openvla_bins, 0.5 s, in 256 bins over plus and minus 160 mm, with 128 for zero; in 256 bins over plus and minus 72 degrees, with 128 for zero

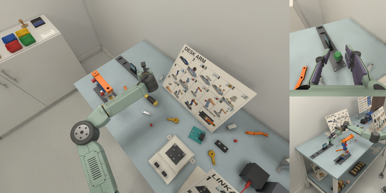R -15 -161 897, -17 -40 90, 97 -24 7, 45. Base. Camera 795, -5 -50 -86

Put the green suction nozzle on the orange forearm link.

128 128 132 128 128 128 11 128 128 128
